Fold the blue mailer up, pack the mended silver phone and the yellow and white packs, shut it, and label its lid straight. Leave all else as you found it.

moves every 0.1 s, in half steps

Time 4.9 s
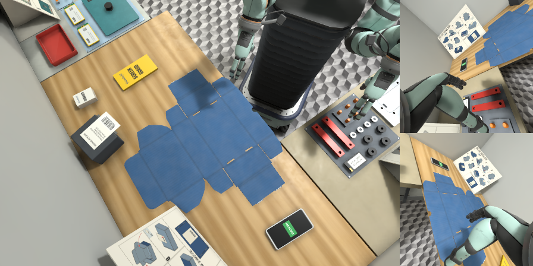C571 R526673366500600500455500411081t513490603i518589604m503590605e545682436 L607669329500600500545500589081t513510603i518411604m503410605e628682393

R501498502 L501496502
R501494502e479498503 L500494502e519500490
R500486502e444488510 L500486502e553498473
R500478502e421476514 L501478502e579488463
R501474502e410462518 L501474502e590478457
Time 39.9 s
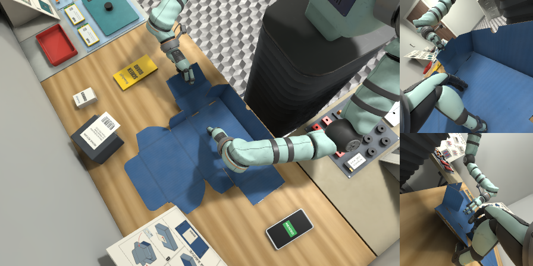C571 R480692365503595469555473421030t513510591i513569591m505537562e498654458 L508707312499600501555501417075t513506604i518418606m503418604e590666302

R526446461491504512500
R532454452493502511500
R535464447494502507500
R536474441
R539484439498500501500
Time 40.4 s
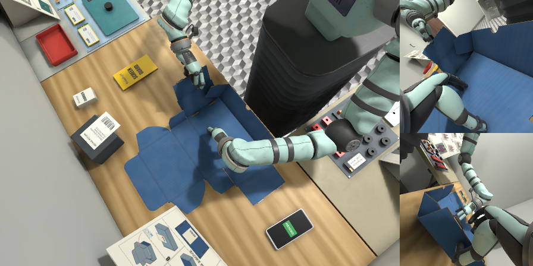C571 R489681352494593464555472421030t513510591i513569591m505537562e497653453 L508707312499600501555501417075t513506604i518418606m503418604e590666302

R539492439
R535500447500500500500
R507498487
R476496533
R457504562
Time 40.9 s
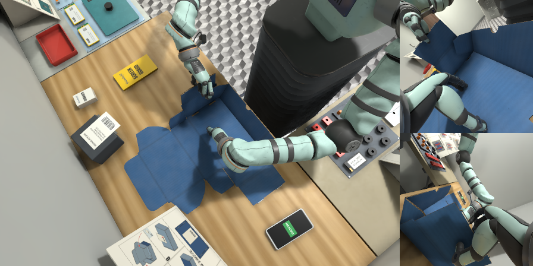C571 R493680346494593463555473421030t513510591i513569591m505537562e496653449 L508707312499600501555501417075t513505604i518418606m503418604e590666302

R451514571500500498500
R451518569504498493500
R457516562509496488500
R460498556512494484500
R461472552512494484500
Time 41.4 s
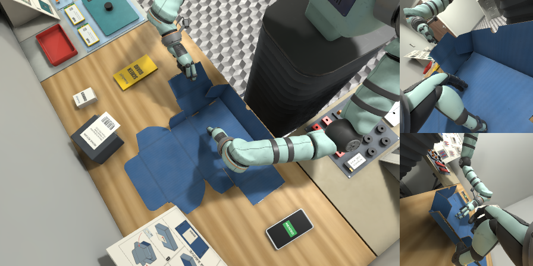C571 R481683364502595468555472421030t513510591i513569591m505537562e495650460 L508707312499600501555501417075t513506604i518418606m503418604e590666302

R464454547
R470450540503498497500
R482468523
R494488507502500499500
hold
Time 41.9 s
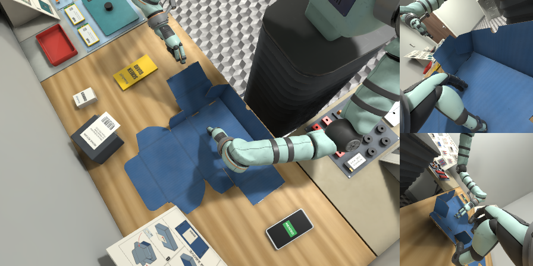C571 R475674373507596471555472421030t513510591i513569591m505537562e492643465 L508707312499600501555501417075t513506604i518418606m503418604e590666302

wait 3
Rt500500501i500501502m500500501
Rt501497507i500505508m500500510
Rt502490512i502513513m499509527
Rt499483511i504516510m498533539
Rt500483506i504512505m499550532
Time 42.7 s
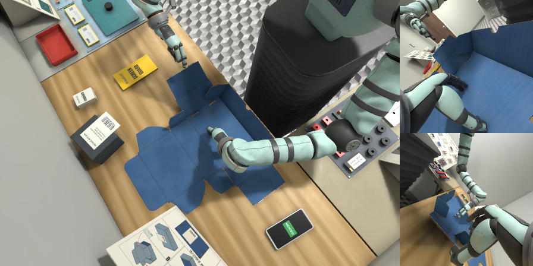C571 R475674373507596472555473421049t514501602i514582604m504544589e492643465 L508707312499600501555501417075t513506604i518418606m503418604e590666302

Rt501489502i504505501m500539517
Rt500496500i502503500m500523502
Rt499498500m500511500
hold
hold
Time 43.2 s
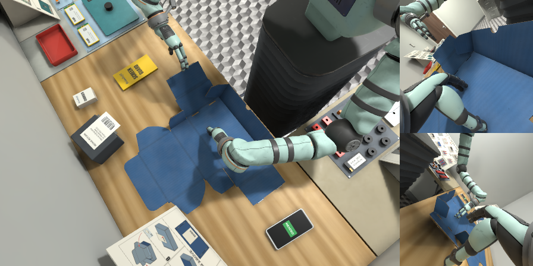C571 R475674373507596472555473421081t513490603i518589604m504588606e492643465 L508707312499600501555501417075t513506604i518418606m503418604e590666302

R518494459514500503500t500506501i500494501m500496500 L511480498499488498500
R536490418529498507500 L515440497499476498500e530502486
R545486404535498508500 L515420487499476504500
R550486409533498510500t500503501m500501500 L518428477502482509500
R553500414523500507500t499500500m500498500 L513456460504494519500
